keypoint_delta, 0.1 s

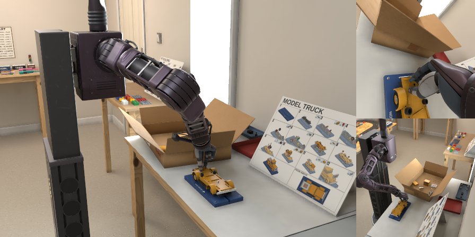R 79 519 1172, -1 100 -1, 36 1 93, 9, tips 11 26 104, 20 46 105, 6 51 105, -8 34 48, -18 34 43. Base. Camera 575, 0 28 96, 100 1 0

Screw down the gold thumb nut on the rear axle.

R502500499503500510498500492t503510497i499496498m499495498r499501499l500501500 B500500500
